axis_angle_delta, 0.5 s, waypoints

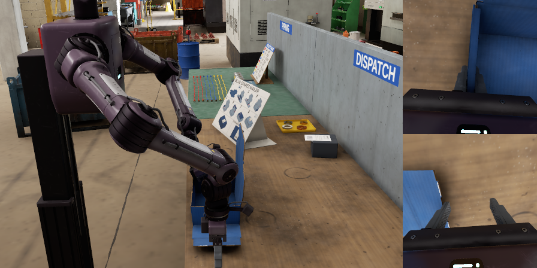R 417 -308 31, -1 -6 -100, -4 -100 6, 76. L 426 124 21, 43 -1 -91, -4 -100 -1, 9. Base. Camera 370 -1313 759, 1 94 -34, 100 -3 -4

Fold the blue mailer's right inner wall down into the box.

right position: 0.1 4.4 5.1; rotation: 1.00 -0.04 0.00 25.6; gripper: 7.6
left position: 0.1 -0.1 -0.3; rotation: 0.23 -0.97 -0.02 1.0; gripper: 0.8
base: 0.0 0.0 0.0
